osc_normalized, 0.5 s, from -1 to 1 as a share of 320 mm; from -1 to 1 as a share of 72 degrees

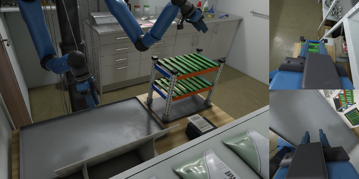R 545 -42 172, 34 19 -92, 78 -60 17, 35. L 508 581 462, 13 75 -65, 99 -9 10, 35. Base. Camera 1234 -213 730, -73 40 -56, 46 89 5

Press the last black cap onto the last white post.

done
